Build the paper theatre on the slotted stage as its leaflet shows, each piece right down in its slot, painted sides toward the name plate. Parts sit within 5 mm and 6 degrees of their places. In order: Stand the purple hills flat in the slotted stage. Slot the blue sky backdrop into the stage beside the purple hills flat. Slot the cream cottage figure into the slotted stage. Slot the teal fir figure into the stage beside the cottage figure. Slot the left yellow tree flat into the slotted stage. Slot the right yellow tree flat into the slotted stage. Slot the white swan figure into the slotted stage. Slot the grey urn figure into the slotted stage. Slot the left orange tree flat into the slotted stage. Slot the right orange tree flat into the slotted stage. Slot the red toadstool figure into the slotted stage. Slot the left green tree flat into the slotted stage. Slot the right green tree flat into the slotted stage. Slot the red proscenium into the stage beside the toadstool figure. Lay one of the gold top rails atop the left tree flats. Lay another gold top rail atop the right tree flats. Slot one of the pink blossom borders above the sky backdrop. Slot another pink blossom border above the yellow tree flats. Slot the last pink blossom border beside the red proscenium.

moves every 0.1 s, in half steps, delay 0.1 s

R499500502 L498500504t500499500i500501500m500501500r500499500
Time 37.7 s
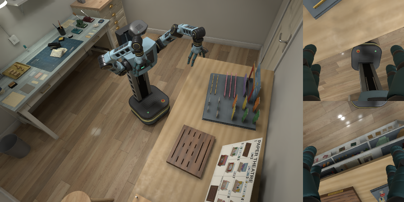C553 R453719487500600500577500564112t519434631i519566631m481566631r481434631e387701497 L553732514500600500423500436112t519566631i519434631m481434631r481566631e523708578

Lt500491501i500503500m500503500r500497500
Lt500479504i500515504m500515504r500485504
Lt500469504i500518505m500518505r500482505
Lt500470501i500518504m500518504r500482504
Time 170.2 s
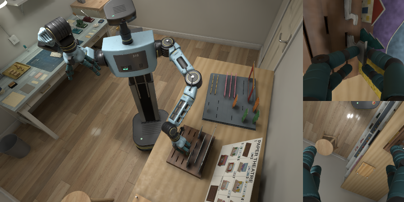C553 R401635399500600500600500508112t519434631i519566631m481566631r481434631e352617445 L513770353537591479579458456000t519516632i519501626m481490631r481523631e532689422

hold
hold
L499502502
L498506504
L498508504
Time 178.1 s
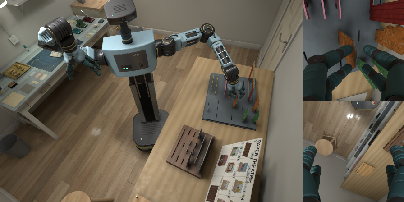C553 R401635399500600500600500508112t519434631i519566631m481566631r481434631e352617445 L610755438534593488589464470016t519523631i519491631m481490631r481523631e563675509

L497528503
L497528503
L497520501
hold
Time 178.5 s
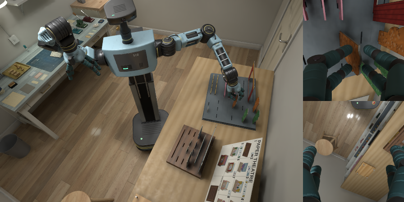C553 R401635399500600500600500508112t519434631i519566631m481566631r481434631e352617445 L610760438534593488588464470016t519523631i519491631m481490631r481523631e563675508

hold
hold
hold
Lt500494500i500507497m500507497r500497500
hold
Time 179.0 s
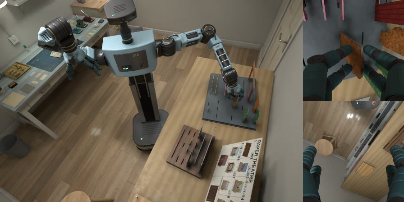C553 R401635399500600500600500508112t519434631i519566631m481566631r481434631e352617445 L610761438534593488588464470016t519523631i519491631m481490631r481522631e564675507

Lt500494500i500507497m500507497r500497501
Lt500495500i500505497m500505497r500497500
Li500504498m500504498r500496500
Li500503498m500503498r500495500
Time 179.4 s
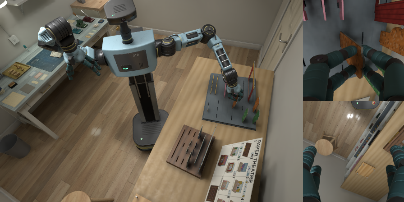C553 R401635399500600500600500508112t519434631i519566631m481566631r481434631e352617445 L610761438534593488588464470001t519516631i519498628m481498628r481519631e564675507

Lt500496499i500505497m500504497
Lt500495499m500505497r500497500
Lt500494499m500504498r500497500
Lt500494498r500495498
Lt500494498r500494498
Lt500494497
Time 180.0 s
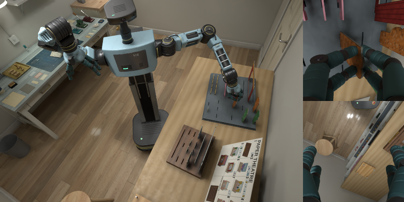C553 R401635399500600500600500508112t519434631i519566631m481566631r481434631e352617445 L610761438534593488588464470000t519514632i519499627m481499627r481515632e564675507

hold
hold
L497492501
L497484501e497506507
L499474502
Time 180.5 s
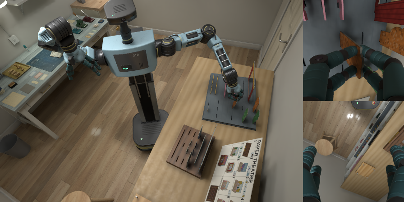C553 R401635399500600500600500508112t519434631i519566631m481566631r481434631e352617445 L610761438534593488588464470000t519513631i519499627m481499627r481514631e564675507

L498466504
L497464503
L497466503
L497476501
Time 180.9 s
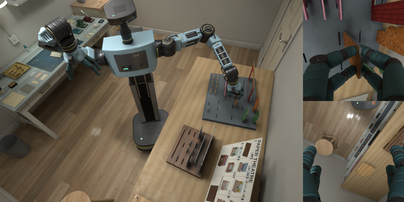C553 R401635399500600500600500508112t519434631i519566631m481566631r481434631e352617445 L610756438534593488588464470000t519513631i519498627m481499627r481514631e563676509

hold
hold
hold
hold
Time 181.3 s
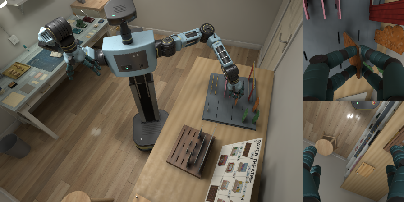C553 R401635399500600500600500508112t519434631i519566631m481566631r481434631e352617445 L610754438534593488588464470000t519513631i519498627m481499627r481514631e562676510

hold
L483494495
L465490486500502500500
L440486471
L420482463501504503500e503502493
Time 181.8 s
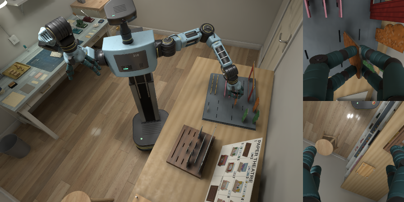C553 R401635399500600500600500508112t519434631i519566631m481566631r481434631e352617445 L608753437534593488588464470000t519513631i519498627m481499627r481514631e562675510

L398478452501506503500e506504485
L386472445501508503500e509506478
L377470441501508503500
L373468442501508503500
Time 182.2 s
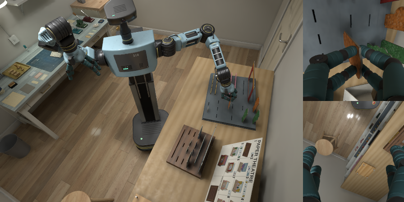C553 R401635399500600500600500508112t519434631i519566631m481566631r481434631e352617445 L594750430533594488588465467000t519513631i519498627m481499627r481514631e563676508

L371466441500510504500
L369468440500510504500
L370468438500510504500
L370472437500510504500
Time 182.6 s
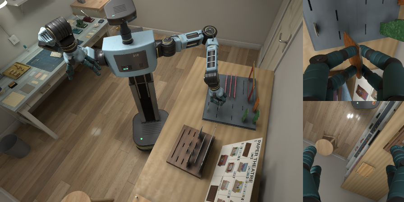C553 R401635399500600500600500508112t519434631i519566631m481566631r481434631e352617445 L573745420531594487586466463000t519513631i519498627m481499627r481514631e566675501

L373476431502510505500
L377482426502510505500
L383494416500510504500
L390506410500510504500e491494358
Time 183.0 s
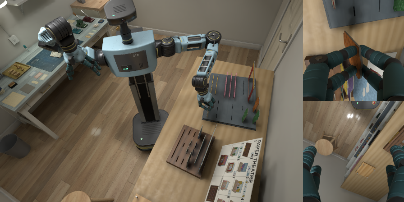C553 R401635399500600500600500508112t519434631i519566631m481566631r481434631e352617445 L553741408529595486585468458000t519513631i519498627m481499627r481514631e569675484

L406522408e478494362
L421534412499508502500
L443544427499506502500
L462550446
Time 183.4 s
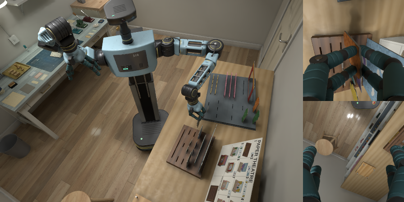C553 R401635399500600500600500508112t519434631i519566631m481566631r481434631e352617445 L537744393526595486583470454000t519513631i519498627m481499627r481514631e566674462

L480546468
L491536485497502501500
L497522497
hold
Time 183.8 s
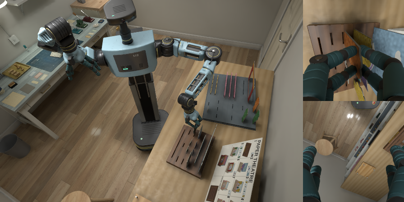C553 R401635399500600500600500508112t519434631i519566631m481566631r481434631e352617445 L532751386526596486583471452000t519513631i519498627m481499627r481514631e562676452

hold
hold
hold
hold
hold
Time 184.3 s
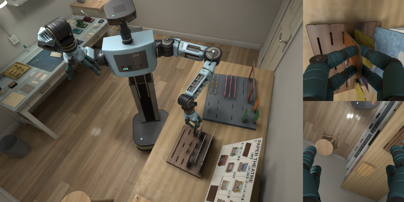C553 R401635399500600500600500508112t519434631i519566631m481566631r481434631e352617445 L532753386525596485583470452000t519513631i519498627m481499627r481514631e562676452

L501498503
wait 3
L497502501
L497506503
L497512503
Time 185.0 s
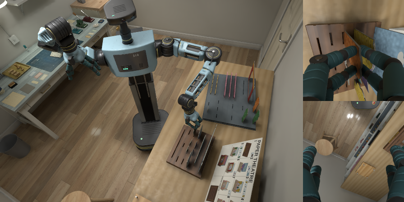C553 R401635399500600500600500508112t519434631i519566631m481566631r481434631e352617445 L532753386525596485583470452000t519513631i519498627m481499627r481514631e562676452

L497516503
L499516502
L499516502
L499514502
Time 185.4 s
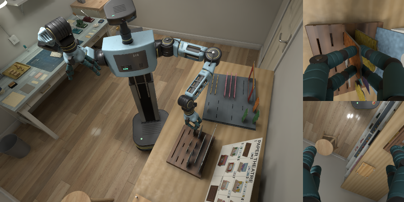C553 R401635399500600500600500508112t519434631i519566631m481566631r481434631e352617445 L532755386525596485583470452000t519513631i519498627m481499627r481514631e562677452

L499514502501500503500
L500514500
L500514500
hold
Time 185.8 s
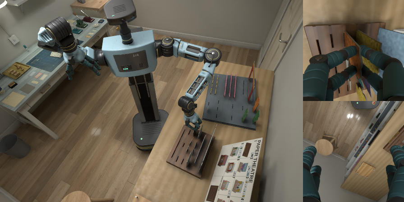C553 R401635399500600500600500508112t519434631i519566631m481566631r481434631e352617445 L532758386524596485583471452000t519513631i519498627m481499627r481514631e562678451

hold
hold
Lt500506500i500494503m500493503r500504500
Lt500505499i500493503r500503499
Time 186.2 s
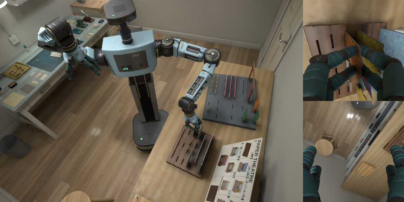C553 R401635399500600500600500508112t519434631i519566631m481566631r481434631e352617445 L532759386524596485583472452000t519513631i519498627m481499627r481514631e561678451

Lt500504498r500503499
Lt500506500i500494503m500494503r500504500
Lt500504501i500497502m500497502r500504500
hold
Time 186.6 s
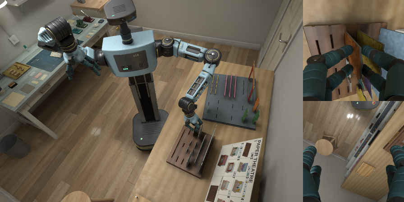C553 R401635399500600500600500508112t519434631i519566631m481566631r481434631e352617445 L532759386524596485583472452012t519520630i519491630m481492630r481518631e561678451

hold
Lt500500501
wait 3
L498486504
L500470504
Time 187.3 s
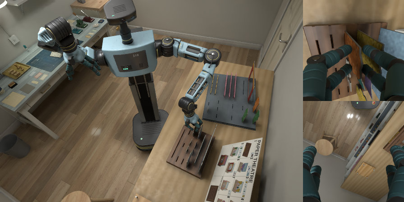C553 R401635399500600500600500508112t519434631i519566631m481566631r481434631e352617445 L532759386524596485583472452015t519521631i519490631m481490631r481521631e561678451

L503448503
L509432506
L531426515
L557428525501498498500
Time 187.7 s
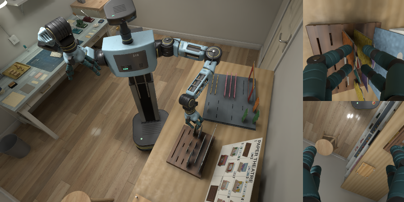C553 R401635399500600500600500508112t519434631i519566631m481566631r481434631e352617445 L533751386524596485583472452015t519521631i519490631m481490631r481521631e563676453

L588440538501496498500
L612452550501494498500
L625462555499494497500
L632472558500492496500
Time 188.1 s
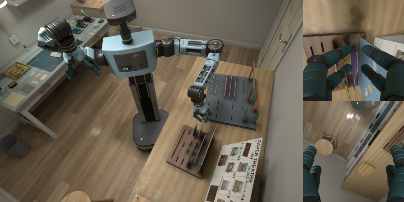C553 R401635399500600500600500508112t519434631i519566631m481566631r481434631e352617445 L547741392525596485584471454015t519521631i519490631m481490631r481521631e567674465

L632478558500492496500
L632482558500492496500
L633486556500492496500e497506576
L635490557500492496500e494508567
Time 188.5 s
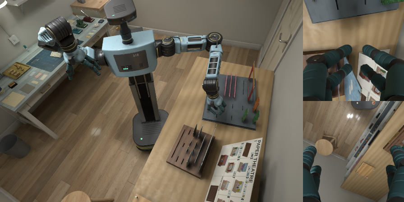C553 R401635399500600500600500508112t519434631i519566631m481566631r481434631e352617445 L569738401527595486585470457015t519521631i519490631m481490631r481521631e569674481

L635496557500492496500e492508557
L635500557498490495500e492508546
L635504557498490495500
L635506555498492495500
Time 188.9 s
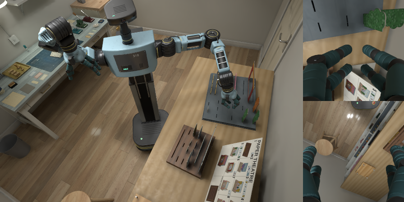C553 R401635399500600500600500508112t519434631i519566631m481566631r481434631e352618445 L592737410529595487587468462015t519521631i519490631m481490631r481521631e568675492

L635510555500492496500
L635512555500492496500
L633516554500492496500
L632520552498492495500
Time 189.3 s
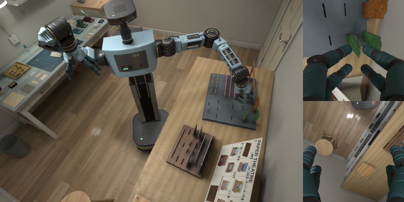C553 R401635399500600500600500508112t519434631i519566631m481566631r481434631e352617445 L614740418530595488588467465015t519521631i519490631m481490631r481521631e567675495

L625530549
L616538545498494495500
L593546538
L567548527500496494500
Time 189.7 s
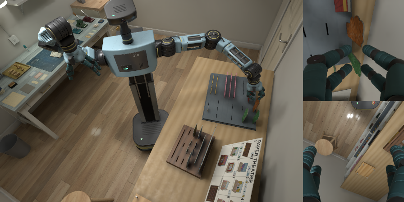C553 R401635399500600500600500508112t519434631i519566631m481566631r481434631e352617445 L635745426531594488589466469015t519521631i519490631m481490631r481521631e568675490

L539544516
L519534508500498496500
L505520504
hold
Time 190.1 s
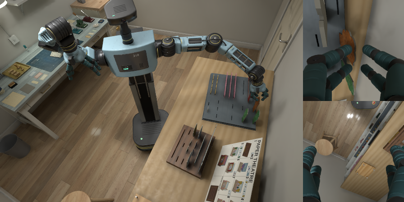C553 R401635399500600500600500508112t519434631i519566631m481566631r481434631e352617445 L642752429533594489589465470015t519521631i519490631m481490631r481521631e569676483

hold
hold
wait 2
L497498501
L498504499
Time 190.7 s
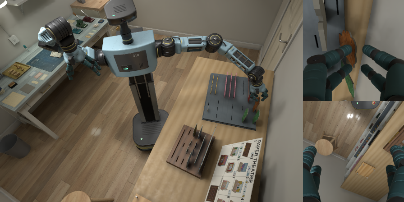C553 R401635399500600500600500508112t519434631i519566631m481566631r481434631e352617445 L642753429534593489588464470015t519521631i519490631m481490631r481521631e569676482

L501514498
L501522498
L500528500
L499530502
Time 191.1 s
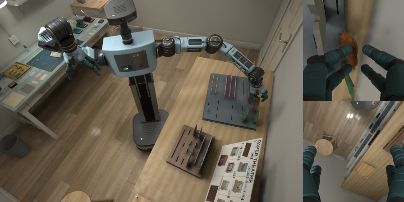C553 R401635399500600500600500508112t519434631i519566631m481566631r481434631e352617445 L643756428534593488589464470015t519521631i519490631m481490631r481521631e569676480

L499530502
L499524502
hold
L497504503
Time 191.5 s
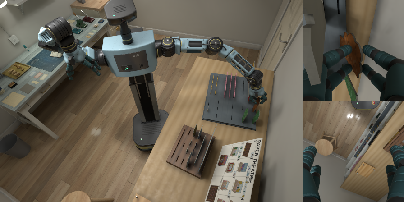C553 R401635399500600500600500508112t519434631i519566631m481566631r481434631e352617445 L643761428534593489589464470015t519521631i519490631m481490631r481521631e568678477

hold
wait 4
L496498500
L494498500
hold
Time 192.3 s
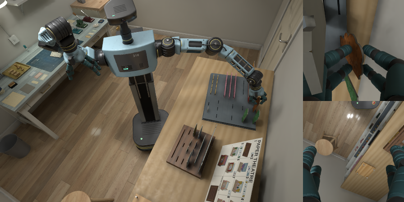C553 R401635399500600500600500508112t519434631i519566631m481566631r481434631e352617445 L643761428534593489589464470015t519521631i519490631m481490631r481521631e568678477

hold
hold
Lt500493500i500506498m500506498r500497501
Li500507497m500507497
Lt500494500i500507497m500507497
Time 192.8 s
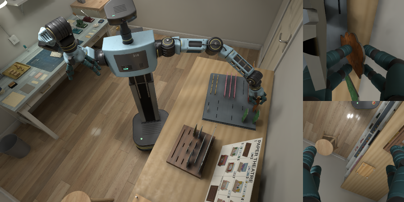C553 R401635399500600500600500508112t519434631i519566631m481566631r481434631e352617445 L642761428534593489588464470013t519520631i519491631m481491631r481520631e568678477

Li500506498m500505498r500496500
Li500504498m500504498r500496500
Lt500498500i500504498m500503498
Lt500497499i500504498m500503498
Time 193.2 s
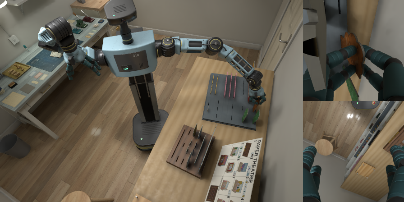C553 R401635399500600500600500508112t519434631i519566631m481566631r481434631e352617445 L643761428534593489589464470001t519515632i519498628m481498628r481516632e568678477

Lt500496498m500503498r500497499
Lm500504497r500495498
Lt500496498
Lt500496498m500504498r500494498
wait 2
L497490501
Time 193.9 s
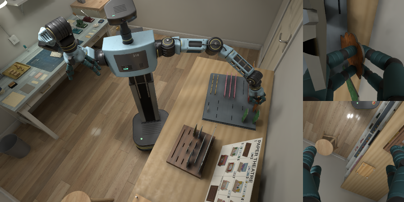C553 R401635399500600500600500508112t519434631i519566631m481566631r481434631e352617445 L642761428534593489589464470000t519514630i519498628m481499627r481514631e568678477

L497482503
L497474503
L498468504
L498464504
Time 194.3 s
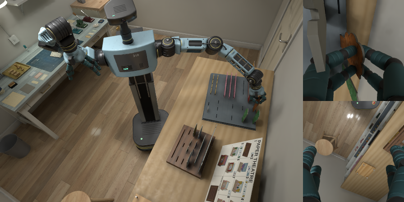C553 R401635399500600500600500508112t519434631i519566631m481566631r481434631e352617445 L642759428534593489588464470000t519514630i519498628m481498627r481514631e568677478

L497464501
L497474501
hold
hold
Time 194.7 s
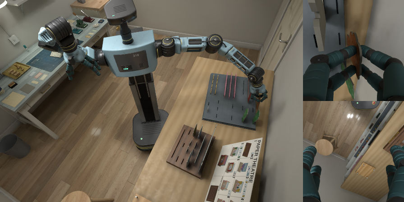C553 R401635399500600500600500508112t519434631i519566631m481566631r481434631e352617445 L643754428534593488589464470000t519513630i519498628m481498628r481514631e569676481

hold
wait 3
L498496506
hold
hold
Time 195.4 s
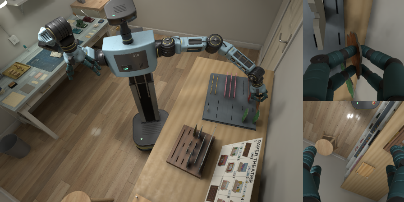C553 R401635399500600500600500508112t519434631i519566631m481566631r481434631e352617445 L643754428534593489588464470000t519513630i519498628m481498628r481514631e569676481

hold
L497498501
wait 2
L488484502
L478466502
L463444500
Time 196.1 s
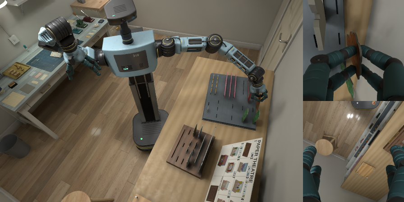C553 R401635399500600500600500508112t519434631i519566631m481566631r481434631e352617445 L642753428534593489588464470000t519513630i519498628m481498628r481514631e569676481

L450426497499502502500
L436408493
L422396490501504503500
L411392485
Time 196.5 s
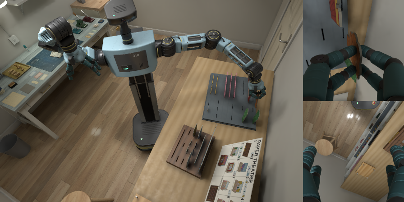C553 R401635399500600500600500508112t519434631i519566631m481566631r481434631e352617445 L635743427533594488588465470000t519513630i519498628m481498628r481514631e568674491

L401396479501504503500
L393404472503504503500e494498521
L385414464502504505500e497500507
L382428456502504505500e501502492
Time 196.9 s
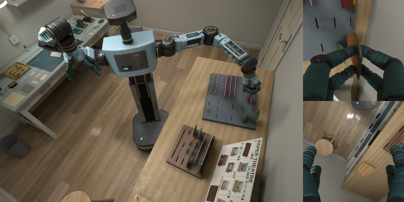C553 R401635399500600500600500508112t519434631i519566631m481566631r481434631e352617445 L620726424533594488588465468000t519513630i519498628m481498628r481514631e566673499

L376440450502504505500e506500481
L372452444502504505500e507498466
L369460440502506505500e509496456
L368470438502506505500e510496444
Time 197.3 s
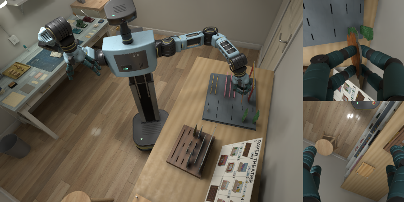C553 R401635399500600500600500508112t519434631i519566631m481566631r481434631e352617445 L601716416531594488588467466000t519513630i519498628m481498628r481514631e567673497

L368478436502506505500
L370486432502506505500
L369492430502506505500
L370498428502506505500
